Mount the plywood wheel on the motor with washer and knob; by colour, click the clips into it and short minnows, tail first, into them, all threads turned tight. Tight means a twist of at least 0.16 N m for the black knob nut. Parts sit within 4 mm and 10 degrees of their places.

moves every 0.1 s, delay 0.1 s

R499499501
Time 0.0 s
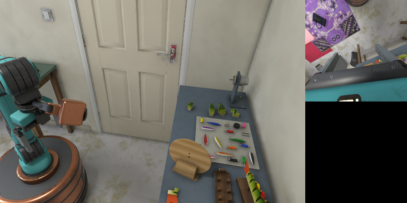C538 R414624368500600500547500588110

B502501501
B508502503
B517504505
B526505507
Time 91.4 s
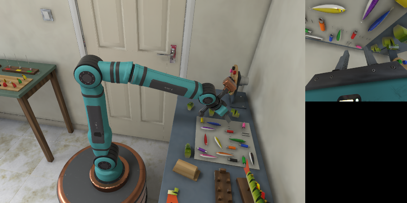C538 R602687457556582509457520588045

R510512426466464531500
R520513423471465533500
R527514423475468534500
R530517428480472533500
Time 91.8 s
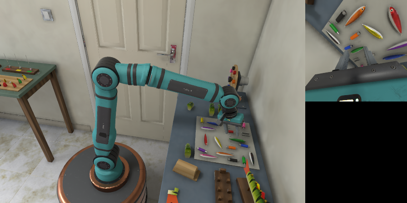C538 R606692433525597492419525552045

R528519437484477530500
R521523453489483522500
R513524470493489515500
R507518485
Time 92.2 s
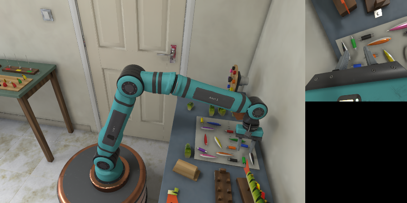C538 R614699413498597478404504526045

hold
hold
hold
hold
hold
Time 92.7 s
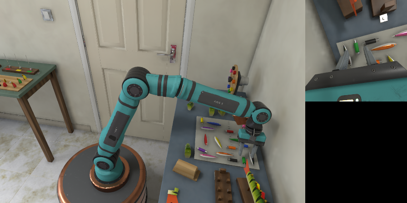C538 R615702410494597475403500523045

hold
R500500501
hold
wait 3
R498506501500500500485
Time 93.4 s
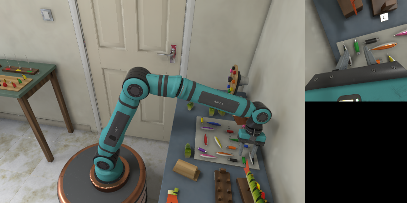C538 R616703410494597475403500523045

R497512501
R497517501501500500500
R498517500
R499515500
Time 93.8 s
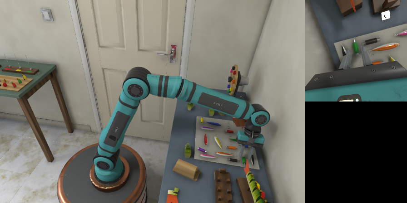C538 R615707411494597476403500523030

R499511500
R499506500
R499502500
hold
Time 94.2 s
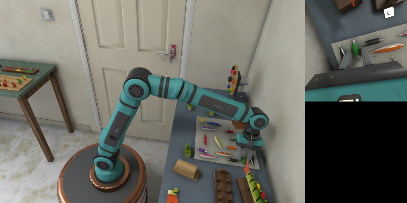C538 R615711411494597476403500523030

hold
hold
R499498500500500500471
hold
hold
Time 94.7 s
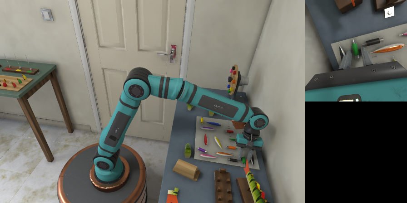C538 R615711411494597476403500523028

R499499500
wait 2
R499491501
R499484503500499500500
R499474513501495499500
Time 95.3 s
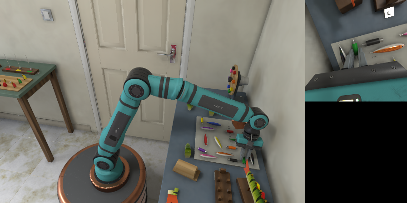C538 R615710411494597476403500523013

R498471526503490498500
R497471546506482496500
R496473563508476494500
R496475576509471492500
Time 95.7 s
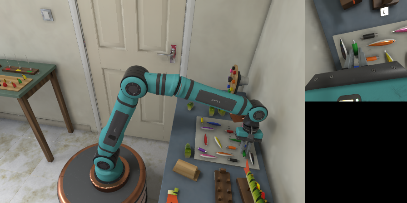C538 R615702418498598479401501514013

R496475583510468491500
R496475586510466490500
R496476588509466489500
R496478591508465488500
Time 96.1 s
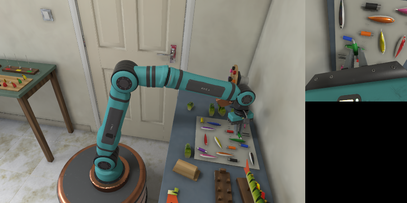C538 R614694444513599490403510480013

R495481594508464488500
R495487596508464489500
R495494596508465489500
R495499594507466490500
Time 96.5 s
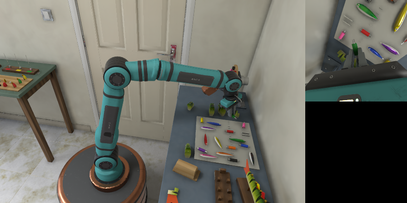C538 R613688474526596506420525445013

R494502592506467489500
R494503591506468489500
R495503590506469489500
R498503582505472490500
